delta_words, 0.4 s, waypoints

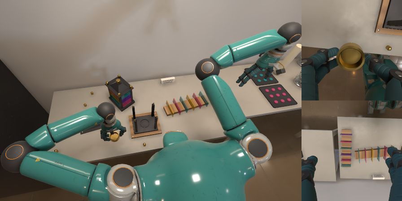R 499 546 537, 0 100 0, -96 0 -27, 126, tips 0 -75 146, 12 74 147, -12 74 147. L -163 794 358, -1 100 0, 97 1 25, 44, tips 0 30 145, 12 -31 147, -12 -31 146. Base. Camera 953, 2 80 59, 100 -3 0

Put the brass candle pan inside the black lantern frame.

R away 1 L right 56 up 51 away 59 cw 2 close 15t500490498i500509499m500508499 B500500500
